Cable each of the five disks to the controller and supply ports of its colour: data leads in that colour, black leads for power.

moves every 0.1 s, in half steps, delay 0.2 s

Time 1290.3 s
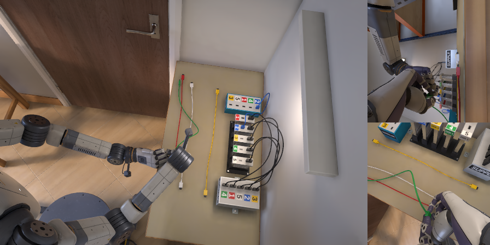C566 R498781339441570540575566495003t519534607i518560607m506545562r490543556l478542551e452759265 L497781336587526541452557566005t515469624i516442626m506457574r490460566l479461559e370746346

Lt501490497i501508496m500500498r500499498l500500499
Lt502484496i503513494m500500497r500500497l500500497
Lt502485496i503514494m500500497
Lm500500497r500500497
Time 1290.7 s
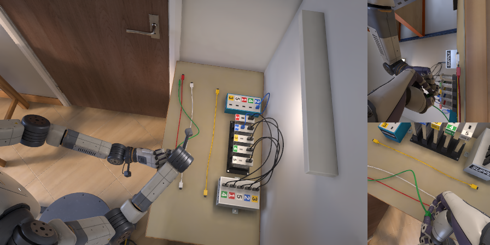C566 R498781339441570540575566495003t519534607i518560607m506545562r490543556l478542551e452759265 L497781336587526541452557566000t515465623i516445625m506456573r490460564l478460558e370746346

Lt501486495i502514494m500500497r500500497l501499498
Lm500500497l501499498
Lm500500497r500499497l501499498
Lm500500497l500500498
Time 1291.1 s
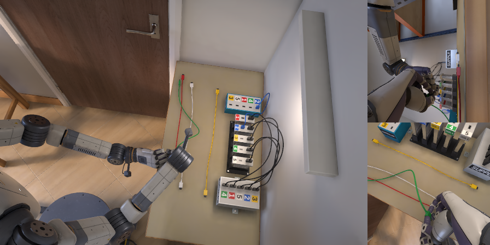C566 R498781339441570540575566495003t519534607i518560607m506545562r490543556l478542551e452759265 L497781336587526541452557566000t516464623i518445625m506456569r490460561l479460555e370746346

hold
Lm500500497r500499497l500500498
hold
hold
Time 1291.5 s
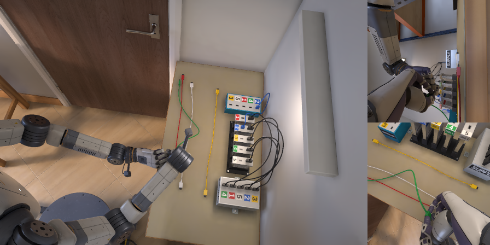C566 R498781339441570540575566495003t519534607i518560607m506545562r490543556l478542551e452759265 L497781336587526541452557566000t516464623i518445625m507456566r490459559l478460553e370746346

Lt500492498i500508497
Lt500499500i500501500m500500501r500500501l500500501
Lt500502500i500498500
Lt500503500i500497500
Rt499516491
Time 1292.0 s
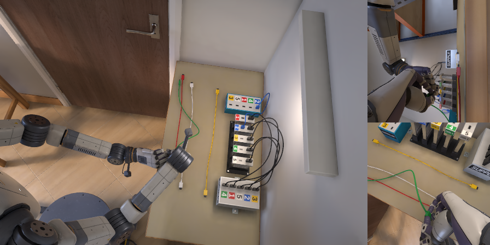C566 R498781339441570540575566495003t519534607i518560607m506545562r490543556l478542551e452759265 L497781336587526541451557566001t516466624i518443625m507456565r490459558l478459553e370746346

hold
Lt500499500
Lt500499500
hold
L501498504
L501496504r500500501
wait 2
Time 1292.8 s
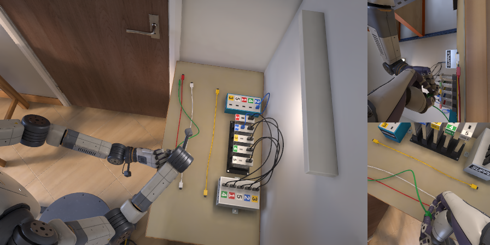C566 R498781339441570540575566495003t519534607i518560607m506545562r490543556l478542551e452759265 L497781337587526541452557566003t516467624i517442625m507456565r490459558l478459553e370746347

Lt500499501i499501501m500500508r500501508l501502506
Lt500497501i499502501m500500509l501502507
Rt498516491 Li499504500
Lt499495500i500506500
